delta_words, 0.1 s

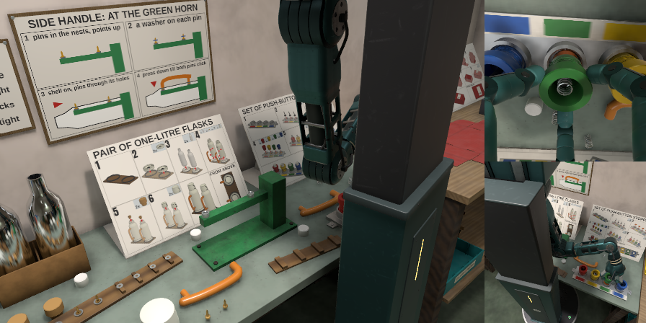R 401 562 1008, 0 100 0, -99 0 -17, 48, tips 0 -32 152, 28 16 152, -28 16 152. Base. Camera 1391, -2 44 90, 100 5 0

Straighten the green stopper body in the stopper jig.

R down 12 close 15t500505498i493496497m507496497 B500500500
